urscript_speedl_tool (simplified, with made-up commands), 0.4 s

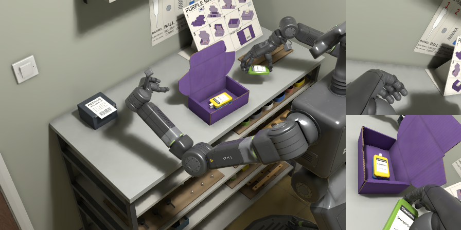R 332 1172 1525, 1 100 0, -100 1 0, 94, tips 15 -5 125, 21 98 126, 4 110 124, -12 101 121, -28 101 104. L -78 1131 1377, 70 50 51, 62 -6 -79, 45, tips 15 -17 124, 21 -77 125, 4 -77 125, -12 -78 122, -28 -79 109. Base. Camera 2177, -2 68 73, 100 3 0

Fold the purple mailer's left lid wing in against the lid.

right: speedl(in_tool([0.134, 0.150, 0.002, 0.00, 0.00, -0.70]), a=5)
right: rq_move(44)
right: set_thumb([0.001, -0.003, -0.001])
right: set_index([0.000, 0.000, 0.000])
right: set_middle([-0.001, -0.002, 0.001])
right: set_ring([0.000, 0.000, 0.000])
right: set_little([0.000, 0.000, 0.000])
left: speedl(in_tool([0.000, 0.000, -0.001, 0.00, 0.00, 0.00]), a=5)
left: rq_move(136)
left: set_thumb([0.000, 0.000, 0.000])
left: set_index([0.000, 0.000, 0.000])
left: set_middle([0.000, 0.000, 0.000])
left: set_ring([0.000, 0.000, 0.000])
left: set_little([0.000, 0.000, 0.000])
set_base([0.000, 0.000, 0.000])
